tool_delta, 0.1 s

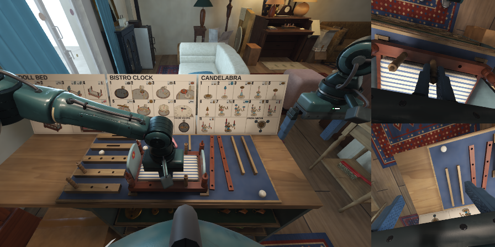R 331 295 288, 1 100 0, -100 1 2, 110. L -61 452 245, 0 100 0, -100 0 0, 13. Base. Head 0 41. Camera 560, 0 66 75, 100 0 0

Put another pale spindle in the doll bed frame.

L500500505500500500487 B500500500 E499499
